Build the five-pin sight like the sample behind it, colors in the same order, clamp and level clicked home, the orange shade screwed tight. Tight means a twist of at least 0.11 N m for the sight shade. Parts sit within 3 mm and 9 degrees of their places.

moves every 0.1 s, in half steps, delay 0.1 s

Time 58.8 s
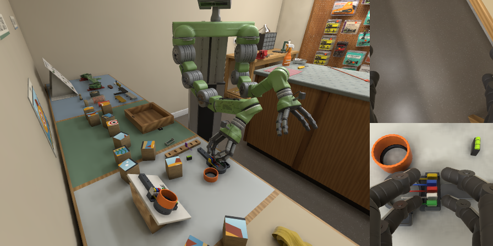C530 R533628399440571463448500585022t518481647i518519647m482520646r482480646e533598488 L620603409518571432403500474126t518574647i518426647m482426647r482574647e602598519

R499448503 L574526520500428500500t500488500i500512500m500512500r500488500
R497432504 L591528523500414500500t500489500i500512500m500512500r500488500
R498418501 L598534524500408500500t500491500i500511500m500511500r500489500
R498416501 L600534523501404497500t500494500i500511500m500511500r500489500
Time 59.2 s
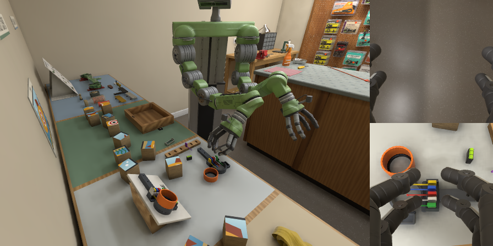C530 R533616399440571463447500585022t518481647i518519647m482520646r482480646e534592486 L638610414550571451430499428108t518562647i518438647m482438647r482562647e602597513

R499430503 L602534522501404497500t500495500i500511500m500511500r500489500
R499448503 L602532522501408497500t500495500i500511500m500511500r500489500
R499472503 L585524519499424498500t500493500i500511500m500511500r500489500
L561516517499444498500t500492500i500504500m500504500r500496500
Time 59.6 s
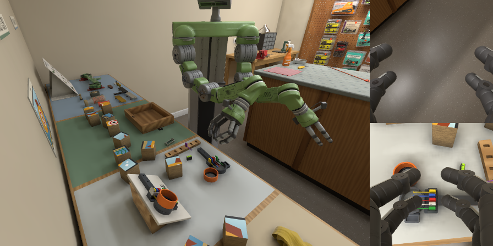C530 R533603399440571463447500585022t518481647i518519647m482520646r482480646e535587485 L659617419570571492489500401088t518555647i518451647m482451647r482549647e607589497

L532506511500468500500t500492500i500504500m500504500r500496500
R495498504 Lt500492500i500503500m500503500r500497500
Lt500499500i500508500m500508500r500492500
Lt500483498i500530494m500530494r500470494
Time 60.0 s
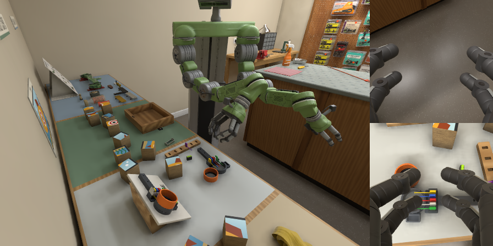C530 R534603399440571463447500585022t518481647i518519647m482520646r482480646e535587485 L666619420570571506509500400075t518547647i518456647m482456647r482544647e609586492

Lt500499500i500501500m500501500r500499500
Lt500491499i500506499m500506499r500494499
L498500501t500505500i500485502m500485502r500515502
hold
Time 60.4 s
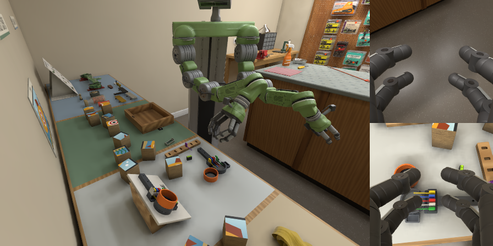C530 R533603399440571463447500585022t518481647i518519647m482520646r482480646e535587485 L666619421570571506508500400056t518539647i518467646m482467646r482533646e609586493

hold
hold
hold
hold
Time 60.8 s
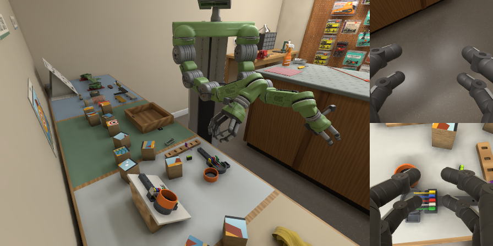C530 R533603399440571463447500585022t518481647i518519647m482520646r482480646e535587485 L665619420570571506508500400067t518542646i518459647m482459647r482541647e609586492

B498498496
B493492484
B485484467
L489492505 B478477451
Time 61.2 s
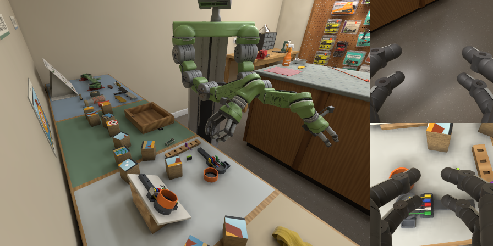C530 R528603400438570465450499587022t518481647i518519647m482520646r482480646e533587486 L660620418570571504505501400067t518542646i518459647m482459647r482541647e606586492

B472471439
B468468431
B467467429
B469469432
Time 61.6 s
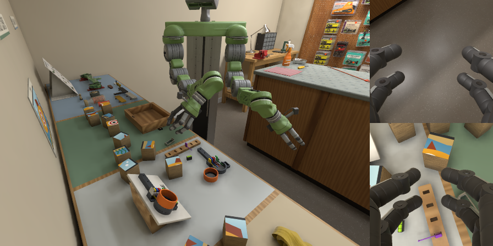C530 R483603419433571476467500594022t518481647i518519647m482520646r482480646e507587500 L616619412570571491487500401067t518542646i518459647m482459647r482541647e581586494

B473472441
B479478453
B486486470
B494494485
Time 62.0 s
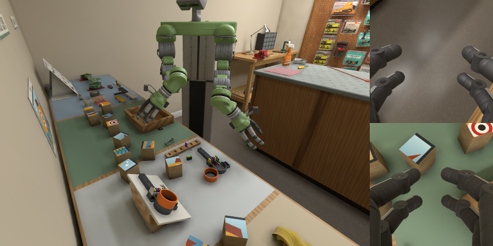C530 R448603441431571487482500598022t518481647i518519647m482520646r482480646e483587519 L579618414568570480472500404067t518542646i518459647m482459647r482541647e555586500

B497494488
B495487477
B490476460
B486467445
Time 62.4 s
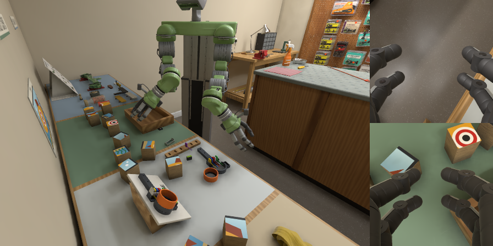C530 R439603447429570492487499599022t518481647i518519647m482520646r482480646e477587524 L569621412566572477467501406067t518542646i518459647m482459647r482541647e547586502

B483461435
B481459430
B481459431
B483463436
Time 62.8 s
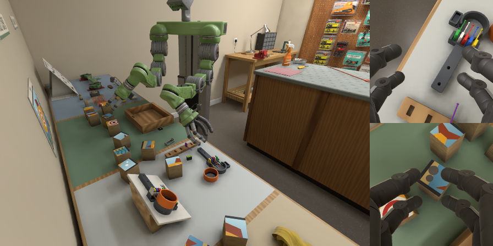C530 R392603485430571506509500600022t518481647i518519647m482520646r482480646e447587552 L511618423560570463447500415067t518542646i518459647m482459647r482541647e510586514

B486469446
B489478460
B494487477
hold
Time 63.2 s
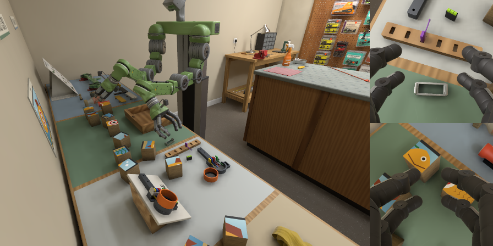C530 R372603509431571515521500598022t518481647i518519647m482520646r482480646e434587569 L483618434555570456437500422067t518542646i518459647m482459647r482541647e492586524

hold
hold
hold
hold
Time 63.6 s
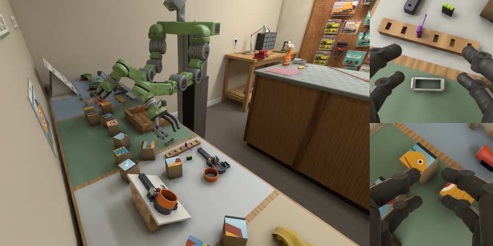C530 R373603508431570515521499598022t518481647i518519647m482520646r482480646e434587569 L484620432555571456437500422067t518542646i518459647m482459647r482541647e492586524

hold
hold
hold
hold
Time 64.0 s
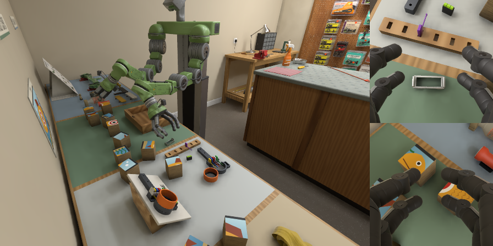C530 R373603509431571515521500598022t518481647i518519647m482520646r482480646e434587569 L483619433555571456437500422067t518542646i518459647m482459647r482541647e492586524

hold
L503526505
L504550509
L504554509500502500500
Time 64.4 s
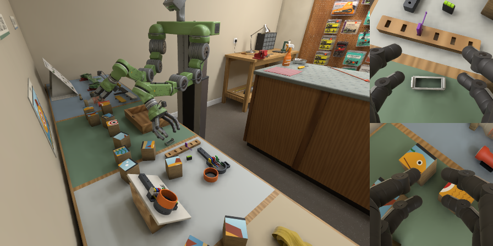C530 R373603508431571515521500598022t518481647i518519647m482520646r482480646e434587569 L484625433555571456437500422067t518542646i518459647m482459647r482541647e493589525

L502536504
L502526504
L502518504
hold
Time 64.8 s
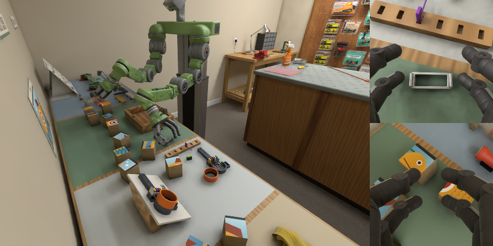C530 R373603508431571515521500598022t518481647i518519647m482520646r482480646e434587569 L484631433555571455437500423067t518542646i518459647m482459647r482541647e493592525

L499502503
hold
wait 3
L502496504
L502494504
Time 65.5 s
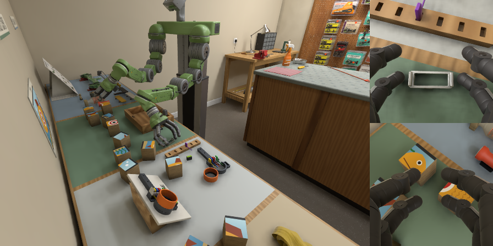C530 R373603508431571515521500598022t518481647i518519647m482520646r482480646e434587569 L484632433555571455437500423067t518542646i518459647m482459647r482541647e493592525

hold
hold
hold
Lt500483500i500517500m500518500r500482500
L500498504m500516501r500484501
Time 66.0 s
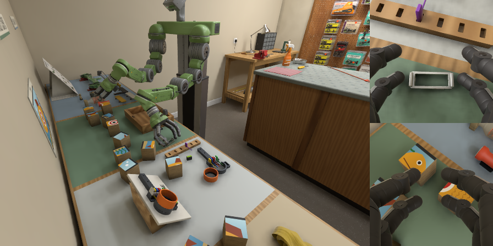C530 R373603508431571515521500598022t518481647i518519647m482520646r482480646e434587569 L484631433555571455437500423067t518542646i518459647m482459647r482541647e494592525

Lm500516501r500484501
Lm500517500r500483500
Lm500519498r500481498
hold
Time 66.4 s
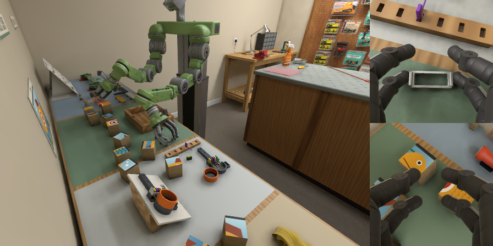C530 R373603508431571515521500598022t518481647i518519647m482520646r482480646e434587569 L484631434554571455436500423034t518525646i518475647m482467649r482534649e494592526

Lm500518497
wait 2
L503484501
L507468497
L531456481498506501500
L555456462500512500500
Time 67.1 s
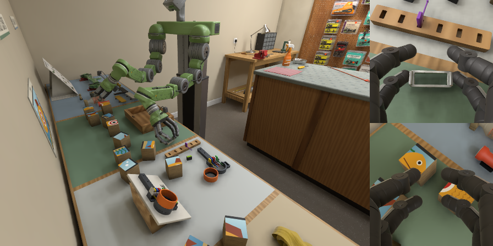C530 R373603508431571515521500598022t518481647i518519647m482520646r482480646e434587569 L485627433554571455436500423034t518525646i518475647m482467650r482533650e494591525

L574460451500514500500
L580466446500516500500
L581478443498516501500
L580486441497518499500
